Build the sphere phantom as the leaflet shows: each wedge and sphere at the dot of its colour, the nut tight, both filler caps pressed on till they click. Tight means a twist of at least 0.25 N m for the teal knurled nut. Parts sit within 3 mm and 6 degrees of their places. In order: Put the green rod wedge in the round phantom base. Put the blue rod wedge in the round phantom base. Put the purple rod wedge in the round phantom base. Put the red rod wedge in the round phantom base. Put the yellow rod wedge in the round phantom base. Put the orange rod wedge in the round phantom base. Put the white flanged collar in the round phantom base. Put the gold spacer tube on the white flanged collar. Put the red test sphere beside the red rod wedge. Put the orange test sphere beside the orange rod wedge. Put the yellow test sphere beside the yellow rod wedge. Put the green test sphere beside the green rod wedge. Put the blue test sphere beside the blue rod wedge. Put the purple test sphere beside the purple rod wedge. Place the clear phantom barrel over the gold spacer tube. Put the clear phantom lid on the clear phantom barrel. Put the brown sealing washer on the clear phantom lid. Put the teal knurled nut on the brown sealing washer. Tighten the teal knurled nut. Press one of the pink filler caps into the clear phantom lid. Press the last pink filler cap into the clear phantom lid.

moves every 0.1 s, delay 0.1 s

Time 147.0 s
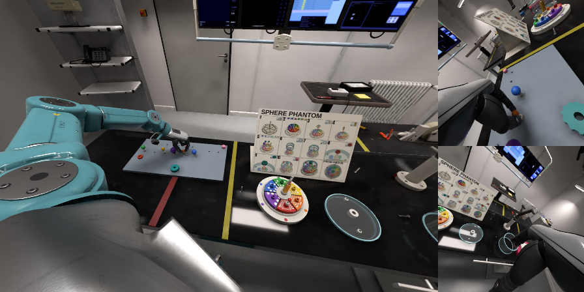C542 R619536231500600500563500577096t515488623i521606624m504606625e595508142 L454631386500600500408500461003t515467624i516441625m506456570e405547324 E539542

hold
L500496500m500500497
L501492500
L502487499
L505483496m500500497
L514480488500499500500
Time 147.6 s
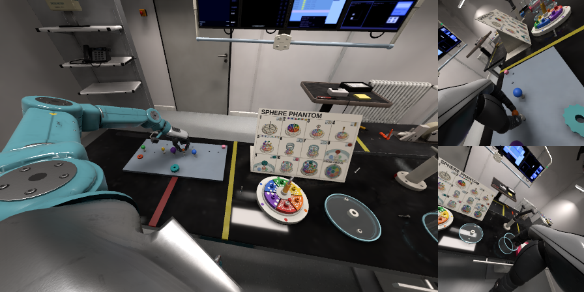C542 R619536231500600500563500577096t515488623i521606624m504606625e595508142 L455628386500600500408500461003t515466624i516441625m507456566e404546323 E539542

L525479480500498500500
L536478473500497500500
L544477470500497500500
L549479469499497500500
L551482471499496500500
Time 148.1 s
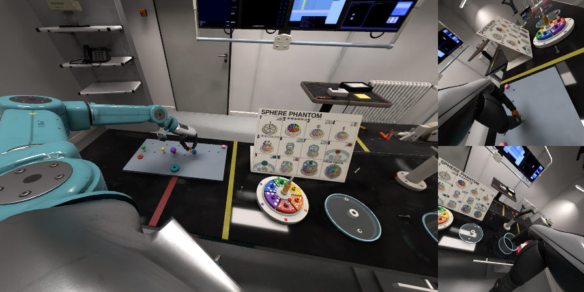C542 R619536231500600500563500577096t515488623i521606624m504606625e595508142 L469616375499600501409500458003t515466624i516441625m507456564e400544319 E539542

L553485473500496500500
L555487475500497500500
L557489477499497500500e531501526
L557491479499496500500e537500527
L557491479500496500500e541502526
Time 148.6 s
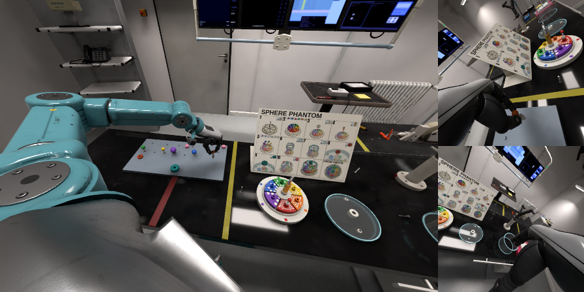C542 R619536231500600500563500577096t515488623i521606624m504606625e595508142 L497609361499600500412499453003t515466624i516441625m507456564e409545328 E539542

L557491478500496500500
L557490478500497500500
L557488479500497500500
L557487479500497500500e558499515
L556487478500497500500e558494511
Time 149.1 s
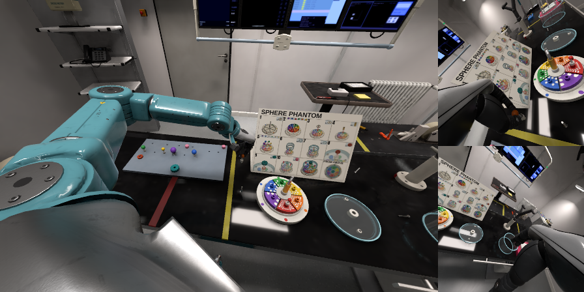C542 R619537231500600500563500577096t515488623i521606624m504606625e595508142 L527604350498600499415498448003t515466624i516441625m507456564e434546340 E539542

L555486477500497500500e559494506
L555486476500497500500
L555489474500496500500
L552496471500496500500
L546507466500496500500e555503486
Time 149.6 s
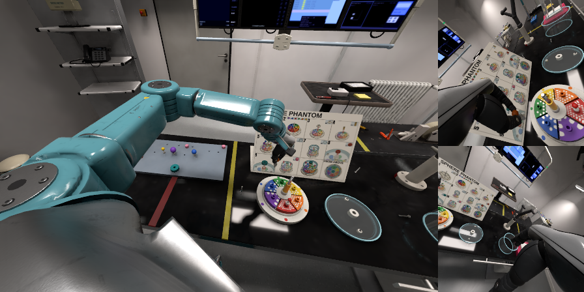C542 R618536231500600500563500577096t515488623i521606624m504606625e595507142 L556596337497600499418497442003t515466624i516441625m507456564e466544342 E539542

L539518463500496500500e550507483
L526526466501497500500
L515531471501498500500
L506530480
L502526488500499499500
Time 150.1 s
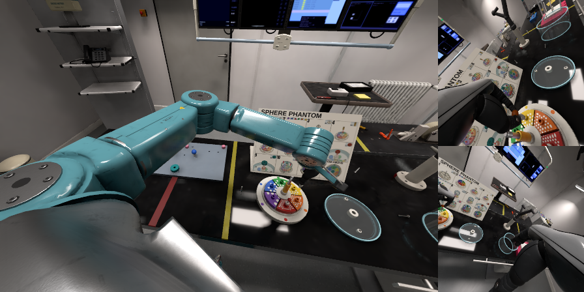C542 R619537231500600500563500577096t515488623i521606624m504606625e595508142 L573606320496600499422496437003t515466624i516441625m507456564e489549334 E539542

L501520495
L500513498
L500506500
hold
hold
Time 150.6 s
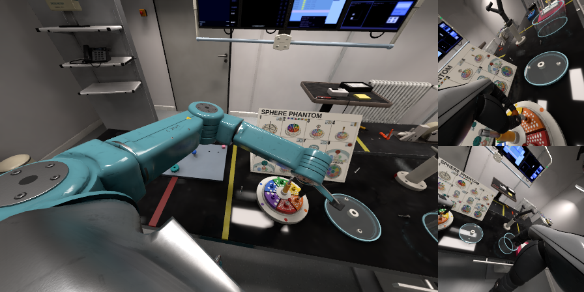C542 R619536231500600500563500577096t515488623i521606624m504606625e595508142 L574615317497600499423497437003t515466624i516441625m507456564e490555332 E539542

hold
hold
L500502500
L499505500
L499506500
L500505500
